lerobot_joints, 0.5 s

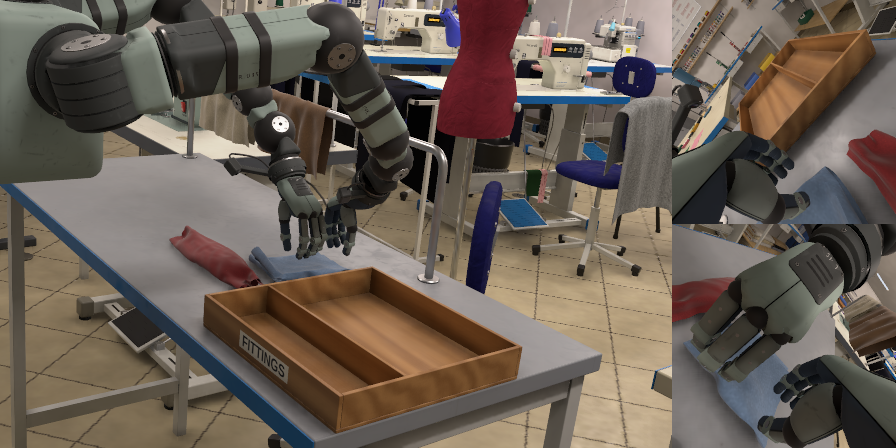R joints 109 16 21 76 -15 -37 -86, 551 -102 879, 1 0 -100, 4 100 1, 27, tips 12 20 105, 18 59 105, 4 59 105, -11 59 102. L joints 109 0 41 88 2 -15 -76, 463 -94 881, -1 -1 -100, -6 100 -1, 27, tips 12 -20 104, 18 -59 105, 4 -59 105, -11 -60 102. Torso joints 748. Base. Camera -320 -1207 1354, 59 75 -30, 80 -59 9
{"right_j1.pos": 109.4, "right_j2.pos": 15.9, "right_j3.pos": 21.1, "right_j4.pos": 75.6, "right_j5.pos": -15.2, "right_j6.pos": -36.9, "right_j7.pos": -86.2, "right_grip.pos": 33, "right_thumb_x.pos": 12.2, "right_thumb_y.pos": 19.7, "right_thumb_z.pos": 104.6, "right_index_x.pos": 17.7, "right_index_y.pos": 59.0, "right_index_z.pos": 105.5, "right_middle_x.pos": 3.5, "right_middle_y.pos": 59.2, "right_middle_z.pos": 105.4, "right_ring_x.pos": -10.6, "right_ring_y.pos": 59.4, "right_ring_z.pos": 102.3, "left_j1.pos": 109.0, "left_j2.pos": 0.3, "left_j3.pos": 40.9, "left_j4.pos": 87.9, "left_j5.pos": 2.2, "left_j6.pos": -15.3, "left_j7.pos": -75.8, "left_grip.pos": 33, "left_thumb_x.pos": 12.2, "left_thumb_y.pos": -19.8, "left_thumb_z.pos": 104.3, "left_index_x.pos": 17.8, "left_index_y.pos": -59.0, "left_index_z.pos": 105.0, "left_middle_x.pos": 3.5, "left_middle_y.pos": -59.2, "left_middle_z.pos": 105.2, "left_ring_x.pos": -10.9, "left_ring_y.pos": -59.5, "left_ring_z.pos": 102.1, "t1.pos": 748.3, "forward.pos": 0.0, "left.pos": 0.0, "turn_left.pos": 0.0}

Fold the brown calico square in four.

{"right_j1.pos": 115.4, "right_j2.pos": 21.1, "right_j3.pos": 22.2, "right_j4.pos": 87.4, "right_j5.pos": -12.0, "right_j6.pos": -22.2, "right_j7.pos": -78.0, "right_grip.pos": 37, "right_thumb_x.pos": 12.1, "right_thumb_y.pos": 18.2, "right_thumb_z.pos": 104.6, "right_index_x.pos": 17.7, "right_index_y.pos": 60.7, "right_index_z.pos": 105.5, "right_middle_x.pos": 3.5, "right_middle_y.pos": 60.8, "right_middle_z.pos": 105.4, "right_ring_x.pos": -10.6, "right_ring_y.pos": 61.2, "right_ring_z.pos": 102.3, "left_j1.pos": 114.7, "left_j2.pos": 10.9, "left_j3.pos": 41.3, "left_j4.pos": 103.4, "left_j5.pos": 4.4, "left_j6.pos": 2.3, "left_j7.pos": -65.2, "left_grip.pos": 38, "left_thumb_x.pos": 12.2, "left_thumb_y.pos": -17.9, "left_thumb_z.pos": 104.3, "left_index_x.pos": 17.9, "left_index_y.pos": -60.9, "left_index_z.pos": 105.1, "left_middle_x.pos": 3.5, "left_middle_y.pos": -61.0, "left_middle_z.pos": 105.3, "left_ring_x.pos": -10.9, "left_ring_y.pos": -61.5, "left_ring_z.pos": 102.1, "t1.pos": 748.3, "forward.pos": -0.1, "left.pos": 0.0, "turn_left.pos": 0.0}
